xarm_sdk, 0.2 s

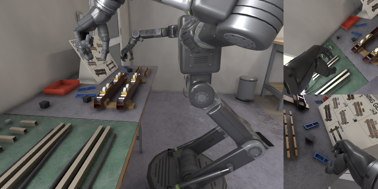R 462 -457 908, 0 0 -100, 72 70 0, 21, tips 16 22 107, 17 72 107, 6 44 74, -10 40 66, -22 39 60. L 347 400 1107, 1 -1 -100, -98 18 -1, 33, tips 15 -23 124, 24 -71 125, 6 -71 125, -10 -40 66, -22 -39 60. Base. Camera 125 901 1196, 15 -91 -38, -99 -15 -3
right.set_servo_cartesian([462.4, -457.1, 908.0, -179.9, 0.1, 134.2])
right.set_gripper_position(187)
right.move_thumb(16.4, 21.7, 106.6)
right.move_index(16.8, 72.1, 107.1)
right.move_middle(5.9, 43.6, 74.3)
right.move_ring(-9.9, 40.1, 65.9)
right.move_little(-21.7, 39.0, 59.7)
left.set_servo_cartesian([346.9, 399.6, 1106.9, -179.6, -0.3, -100.1])
left.set_gripper_position(296)
left.move_thumb(15.1, -22.6, 124.2)
left.move_index(24.1, -71.2, 125.4)
left.move_middle(6.2, -70.9, 125.1)
left.move_ring(-10.2, -39.9, 66.0)
left.move_little(-21.7, -38.7, 59.7)
base.move(0.0, 0.0, 0.0)

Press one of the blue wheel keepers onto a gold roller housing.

right.set_servo_cartesian([463.9, -456.9, 906.7, -179.8, 0.0, 134.2])
right.set_gripper_position(188)
right.move_thumb(16.5, 22.0, 105.9)
right.move_index(16.8, 72.2, 107.1)
right.move_middle(6.0, 44.1, 74.0)
right.move_ring(-9.4, 40.2, 66.0)
right.move_little(-21.2, 38.8, 60.3)
left.set_servo_cartesian([348.7, 399.3, 1106.1, -179.6, -0.3, -100.1])
left.set_gripper_position(298)
left.move_thumb(14.9, -22.0, 124.3)
left.move_index(24.1, -71.1, 125.4)
left.move_middle(6.3, -71.6, 125.3)
left.move_ring(-10.3, -39.9, 66.0)
left.move_little(-21.4, -38.6, 59.7)
